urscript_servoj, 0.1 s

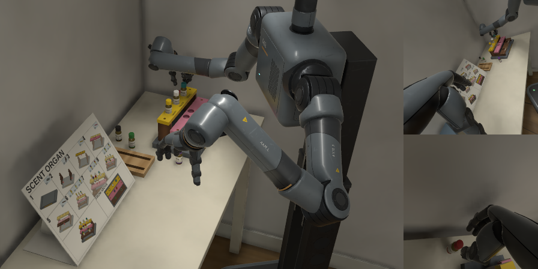R joints 3 29 26 69 -6 -107 122, 278 -662 117, 0 1 -100, -92 -39 0, 34, tips 16 22 124, 26 72 125, 6 72 125, -13 41 66. L joints 7 59 22 127 101 -99 -28, 431 302 454, 1 0 -100, -36 93 -1, 96, tips 17 13 122, 29 -106 123, 6 -107 125, -18 -107 121. Torso joints 858. Base. Camera 619 1311 1308, -18 -79 -59, -98 19 4
servoj([0.0507, 0.5034, 0.4545, 1.1979, -0.1050, -1.8617, 2.1277]) # right
rq_move(166) # right
set_thumb([0.016, 0.022, 0.124]) # right
set_index([0.026, 0.072, 0.125]) # right
set_middle([0.006, 0.072, 0.125]) # right
set_ring([-0.013, 0.041, 0.066]) # right
servoj([0.1251, 1.0235, 0.3903, 2.2235, 1.7592, -1.7291, -0.4923]) # left
rq_move(0) # left
set_thumb([0.017, 0.013, 0.122]) # left
set_index([0.029, -0.106, 0.123]) # left
set_middle([0.006, -0.107, 0.125]) # left
set_ring([-0.018, -0.107, 0.121]) # left
set_torso([0.858])
set_base([0.000, 0.000, 0.0000])

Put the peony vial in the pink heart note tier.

servoj([0.0679, 0.4994, 0.4538, 1.1396, -0.1085, -1.8271, 2.1655]) # right
set_thumb([0.017, 0.022, 0.124]) # right
set_middle([0.006, 0.071, 0.125]) # right
set_ring([-0.013, 0.040, 0.067]) # right
servoj([0.1241, 1.0235, 0.3911, 2.2239, 1.7597, -1.7297, -0.4924]) # left
set_base([0.000, 0.000, 0.0001])
